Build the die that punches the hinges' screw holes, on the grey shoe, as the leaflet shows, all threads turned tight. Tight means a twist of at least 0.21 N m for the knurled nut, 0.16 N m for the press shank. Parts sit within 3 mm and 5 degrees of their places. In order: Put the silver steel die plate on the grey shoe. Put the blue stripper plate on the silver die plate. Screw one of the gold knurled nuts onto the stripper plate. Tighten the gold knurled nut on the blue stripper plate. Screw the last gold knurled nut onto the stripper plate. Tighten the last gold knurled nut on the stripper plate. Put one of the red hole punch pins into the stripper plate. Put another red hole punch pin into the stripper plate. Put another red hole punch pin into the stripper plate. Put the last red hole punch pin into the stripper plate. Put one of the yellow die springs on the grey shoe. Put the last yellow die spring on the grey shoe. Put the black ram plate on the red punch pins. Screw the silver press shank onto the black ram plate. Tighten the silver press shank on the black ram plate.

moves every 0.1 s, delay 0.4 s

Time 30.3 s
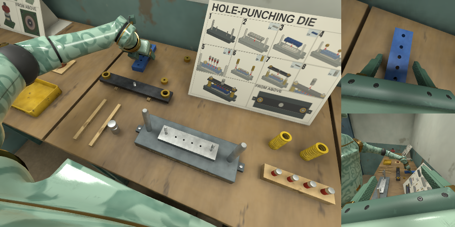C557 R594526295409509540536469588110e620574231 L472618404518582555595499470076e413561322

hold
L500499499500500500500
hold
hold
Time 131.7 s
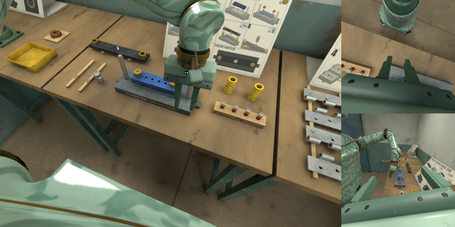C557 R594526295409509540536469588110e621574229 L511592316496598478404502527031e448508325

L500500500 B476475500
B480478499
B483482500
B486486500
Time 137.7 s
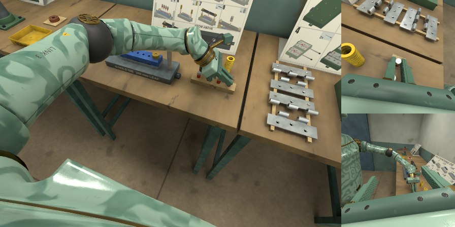C557 R594526296409509540536469588110e620574231 L557611358576564484479500402014e458551331

L499482500
L498476499
L495474498
L486475497500498500500
L476476495500495500500
L466477494500493500500
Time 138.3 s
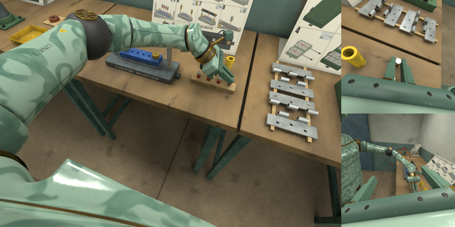C557 R594526296409509540536469588110e620574231 L557606359576564484480500402014e456547332

L459477495500493500500e454470498
L454480498500493500500
L452484502499492500500
L452489507499491500500
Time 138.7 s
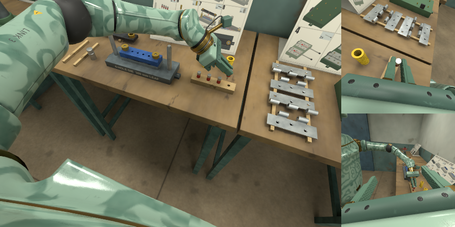C557 R595526296409509540536469588110e620574231 L549595357576564489485500401014e442536333

L451493511500491501500
L451496515500492501500
L452499518500492500500
L453500522500491500500
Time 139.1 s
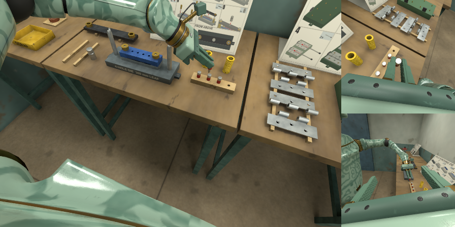C557 R594526295409509540536469588110e620574232 L532587357577563497496500400014e426528331

L455500525500490500500e474501485
L458500529500491500500
L460500531500492501500
L464500533500493501500
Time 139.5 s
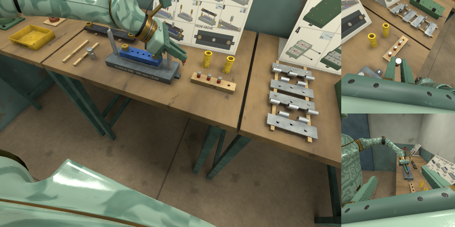C557 R595526295409509540536469588110e620574231 L507586365577563509511500401014e405528322

L470502533500493500500
L479507525500494500500
L487513515
L494515507501498500500
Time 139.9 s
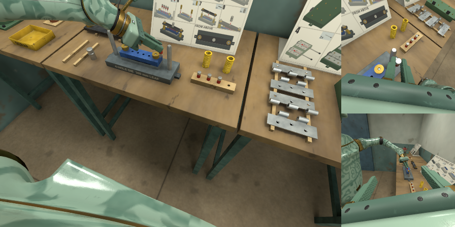C557 R594526295409509540536469588110e620574231 L489586378575564519524500403014e398530318

L498515502
L500509500500500500500
hold
hold
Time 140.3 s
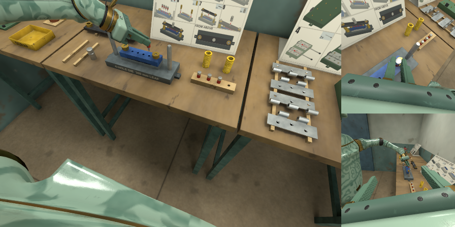C557 R594526295409509540536469588110e620574231 L480590388573564523530500405014e399533319

hold
L499503500501500499500
L499507500
L499509500
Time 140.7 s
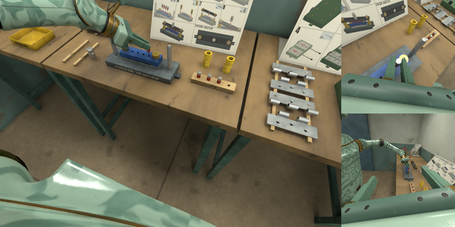C557 R594526295409509540536469588110e620574231 L480593388573564524531500405014e399534319

L500509500
L500509500
L500509499
hold
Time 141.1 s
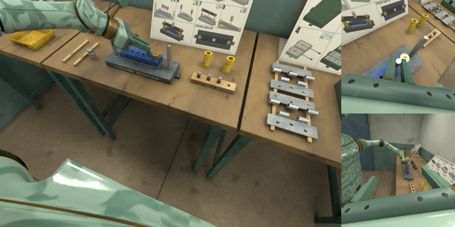C557 R594526295409509540536469588110e620574231 L480596388574563524531501405014e399536319

L499501500
hold
hold
L500501500500500500510
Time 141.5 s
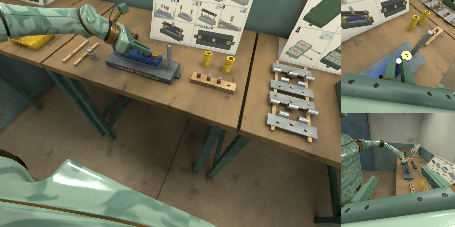C557 R594526295409509540536469588110e620574232 L480599388574563525531501405014e400538319

L500501500500500500508
hold
hold
hold
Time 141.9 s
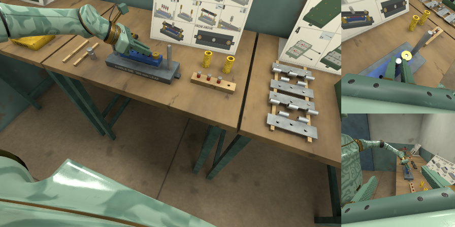C557 R594526295409509540536469588110e620574232 L480600388574563524531501405022e400538320

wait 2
L500491499
L500481499
L504474498
L511472495500501501500e501482500
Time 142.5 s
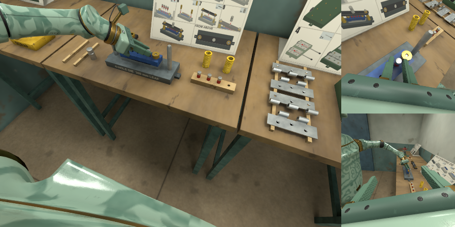C557 R594526295409509540536469588110e620574231 L480600388574563524531501405022e400538319

L523474491500503501500e508483505
L535478487500505500500e514484508
L542482484500506500500
L544485483500506500509
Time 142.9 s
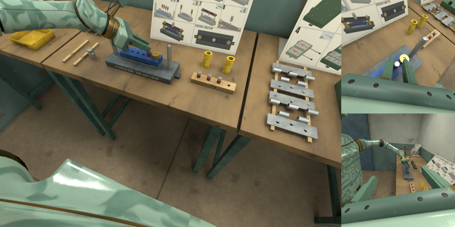C557 R594526295409509540536469588110e620574232 L481593388574563525531501405022e399535319

L546490482500506500500
L546494482500506500500
L546498482500506500500
L546503482500506500500
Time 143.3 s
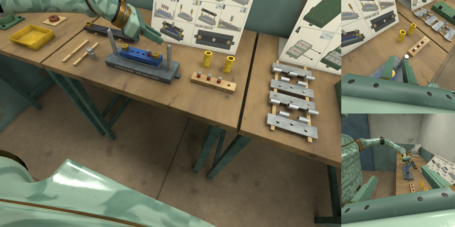C557 R594526295409509540536469588110e620574232 L497582382575563519523501403022e407526323

L545510483500506500500
L543516484500507500500
L538524484500507500500
L534531486500506500500e531519506
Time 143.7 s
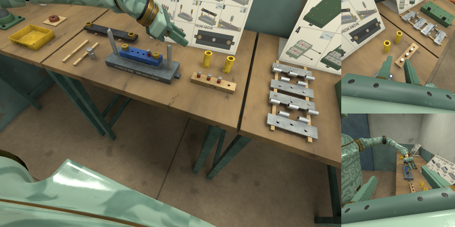C557 R594526295409509540536469588110e620574232 L518580374576564511514501401031e420525329

L530534488500505499500e529522504
L525533489500505500500e526525502
L518526493500504500500
L511518495
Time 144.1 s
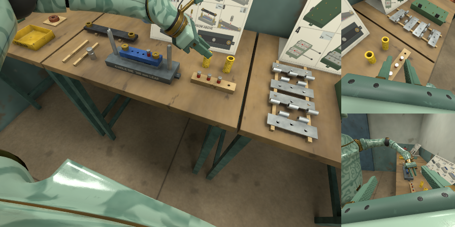C557 R594526295409509540536469588110e620574231 L537589367577564503504500400031e436531333

L505509497
hold
hold
hold
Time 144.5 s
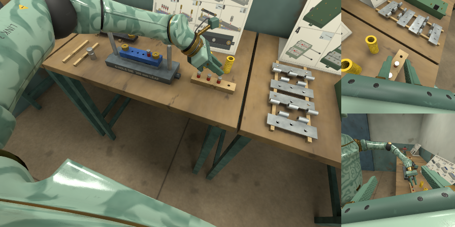C557 R594526295409509540536469588110e620574231 L547602363577564498497500400031e444539333

hold
L499506500501501500500
L500513500
L500516500500500500500
L500513501
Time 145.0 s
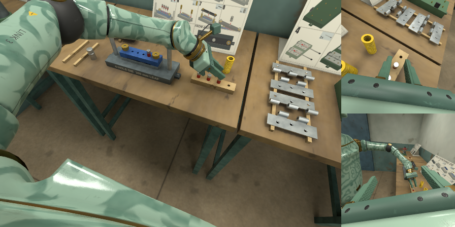C557 R594526296409509540536469588110e620574231 L548604362577564498497500400031e445541333

L500507500
hold
L499500499
L499500499500500500477
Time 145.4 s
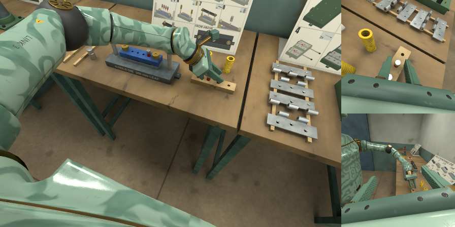C557 R594526296409509540536469588110e620574231 L548610362577564498497501400031e446546333

hold
hold
hold
hold
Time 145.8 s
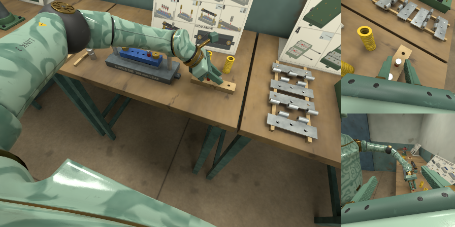C557 R594526296409509540536469588110e620574231 L548611362577564498497501400014e446547333

hold
L500491500
L500482500
L498476499
L495473498
L488473497500499500500
L480473495500497500500
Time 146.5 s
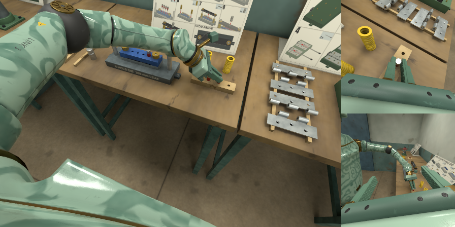C557 R594526295409509540536469588110e620574231 L548608363577564498497501400014e446544333

L470471494500495500500
L463470493500495500500
L458473496499495500500e461472489
L454477500499495500500
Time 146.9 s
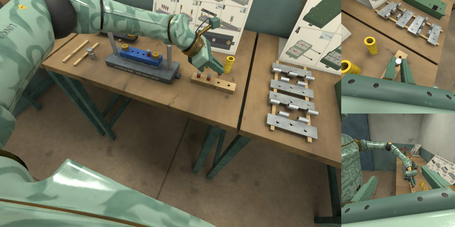C557 R594526295409509540536469588110e620574231 L544597362577564499498501400014e438534333

L453483506500495500500
L452489510500494501500
L451495514500494501500
L451498518500494500500
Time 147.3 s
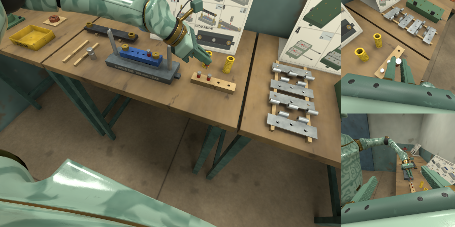C557 R595526296409509540536469588110e620574232 L530586360577563505506501400014e426524330

L453501522500494500500
L455503525500494500500
L458505529500494500500
L461507532500495500500e492507495
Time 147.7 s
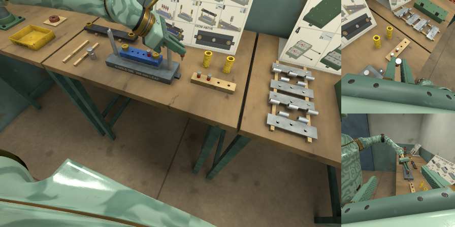C557 R595526296409509540536469588110e620574232 L506580366576564513516501401014e404522321

L466508533500495500500e499505500
L472509532500495501500e502508502
L481513524500496501500
L489516514
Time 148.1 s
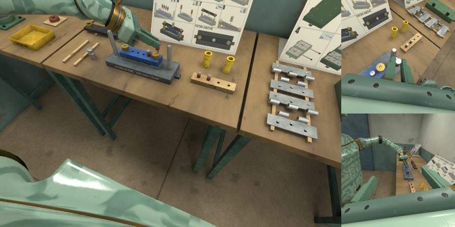C557 R595526296409509540536469588110e620574231 L486582378575564520525501403014e396527316

L494517506
L498515502
L500510500
hold
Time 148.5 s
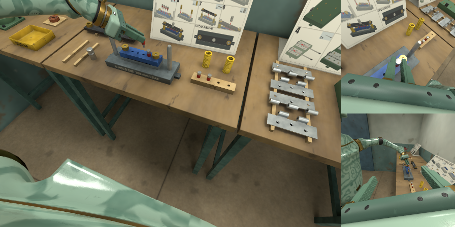C557 R594526296409509540536469588110e620574231 L475588390573564524530501405014e398531318

hold
hold
L500503499501500499500
L500507500
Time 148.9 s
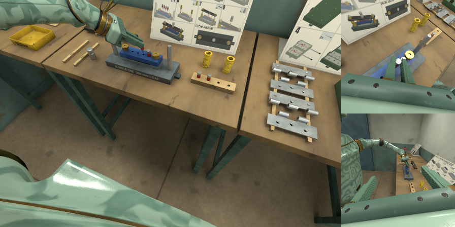C557 R595526296409509540536469588110e620574231 L474593391573564524531501405014e399534318

L499508500
L499509499
L500509499
L500508500
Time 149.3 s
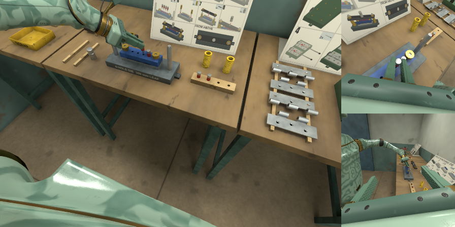C557 R595526296409509540536469588110e620574231 L474595391573564525531501405014e398535319

L500504500
hold
hold
hold
